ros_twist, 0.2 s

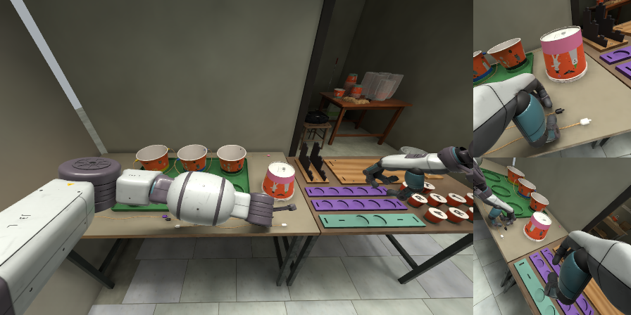R 590 -482 1023, 0 0 -100, 87 50 0, 9, tips 24 37 133, 26 80 135, 8 54 93. L 634 -127 811, 0 -26 -97, -99 -13 3, 10, tips 24 -37 133, 26 -79 136, 9 -54 93. Base. Head 0 35. Camera 222 0 1414, 82 0 -57, 0 -100 0

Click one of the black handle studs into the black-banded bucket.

right_twist: {linear: {x: 0.000, y: 0.000, z: 0.000}, angular: {x: 0.00, y: 0.00, z: 0.00}}
right_gripper: {position: 0.010}
right_thumb: {thumb_x: 0.000, thumb_y: 0.000, thumb_z: 0.000}
right_index: {index_x: 0.000, index_y: 0.000, index_z: 0.000}
right_middle: {middle_x: 0.000, middle_y: 0.000, middle_z: 0.000}
left_twist: {linear: {x: 0.008, y: -0.021, z: -0.011}, angular: {x: 0.00, y: 0.00, z: 0.00}}
left_gripper: {position: 0.010}
left_thumb: {thumb_x: 0.000, thumb_y: 0.000, thumb_z: 0.000}
left_index: {index_x: 0.000, index_y: 0.000, index_z: 0.000}
left_middle: {middle_x: 0.000, middle_y: 0.000, middle_z: 0.000}
cmd_vel: {linear: {x: 0.000, y: 0.000}, angular: {z: 0.00}}
head: {pan: 0.00, tilt: 0.00}
